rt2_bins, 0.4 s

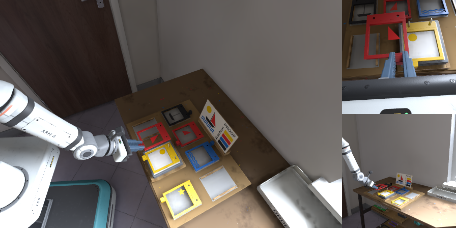R 547 133 871, 67 30 -68, 40 -91 0, 13. Base. Camera 657 -212 1548, 3 59 -81, 100 -5 0

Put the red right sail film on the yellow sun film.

0 148 79 129 128 128 128 255 128 128 128
